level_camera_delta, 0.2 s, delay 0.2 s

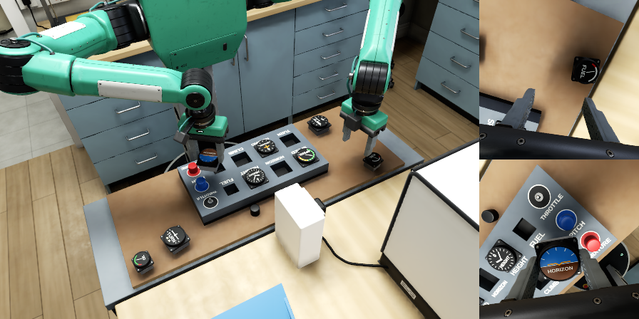R -130 673 681, 0 100 1, -97 -1 24, 55. L 266 714 739, -1 100 0, 58 1 -81, 66. Base. Camera 810, -5 71 70, 100 7 0

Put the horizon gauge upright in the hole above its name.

R604511512499457499490 L552517492500496499500 B500500500
